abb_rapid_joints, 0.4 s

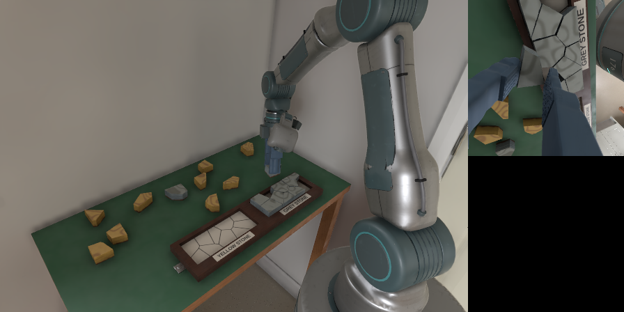R joints 37 24 111 4 60 -81, 380 -246 95, -18 21 -96, -63 72 28, 34. Torso joints 74. Base. Camera 98 477 643, 42 -72 -55, -84 -53 5
MoveAbsJ [37.2,24.1,111.4,4.1,60.2,-80.9], vmax, fine, tool0;
g_MoveTo 33.7;
Set_torso [73.8];
Set_base [0.0,0.0,0.0];

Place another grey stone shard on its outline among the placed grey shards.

MoveAbsJ [29.4,21.3,119.5,-3.2,55.0,-98.4], vmax, fine, tool0;
g_MoveTo 24.7;
Set_base [0.0,0.1,0.0];
